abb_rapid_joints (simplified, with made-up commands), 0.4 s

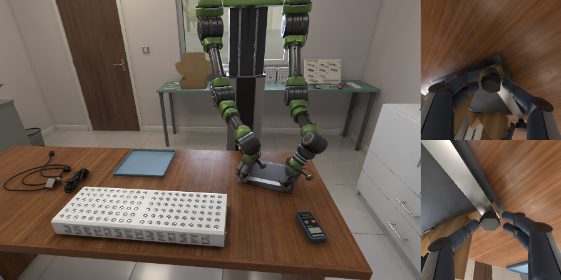R joints -17 28 51 29 -111 70, 498 -67 56, -22 -22 -95, 71 -70 0, 40, tips 0 -29 145, 12 27 147, -12 28 147. L joints -3 25 55 36 -75 128, 572 120 52, -34 -6 -94, 56 -81 -15, 40, tips 0 29 146, 12 -28 146, -12 -28 147. Torso joints 697. Base. Camera 1424 -205 704, -89 -2 -45, -1 100 -3
T_ROB_R: MoveAbsJ [-16.6,27.9,50.5,28.7,-111.0,70.4], v10, fine, tool0;
T_ROB_R: g_MoveTo 39.8;
T_ROB_R: Set_thumb [0.0,-28.9,145.4];
T_ROB_R: Set_index [11.5,27.5,146.6];
T_ROB_R: Set_middle [-11.5,28.5,146.6];
T_ROB_L: MoveAbsJ [-3.3,25.3,55.5,35.5,-74.7,127.9], v10, fine, tool0;
T_ROB_L: g_MoveTo 39.8;
T_ROB_L: Set_thumb [0.0,29.0,145.7];
T_ROB_L: Set_index [11.5,-27.8,146.3];
T_ROB_L: Set_middle [-11.5,-28.0,146.5];
Set_torso [697.1];
Set_base [0.0,0.0,0.0];

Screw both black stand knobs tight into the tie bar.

T_ROB_R: MoveAbsJ [-15.9,27.7,50.7,30.2,-109.7,72.9], v20, fine, tool0;
T_ROB_R: g_MoveTo 29.1;
T_ROB_R: Set_thumb [0.0,-25.4,145.5];
T_ROB_R: Set_index [11.5,20.9,146.6];
T_ROB_R: Set_middle [-11.5,21.8,146.6];
T_ROB_L: MoveAbsJ [-3.5,26.1,54.2,35.7,-75.9,125.5], v20, fine, tool0;
T_ROB_L: g_MoveTo 28.8;
T_ROB_L: Set_thumb [0.0,24.0,145.7];
T_ROB_L: Set_index [11.5,-22.3,146.3];
T_ROB_L: Set_middle [-11.5,-21.2,146.5];
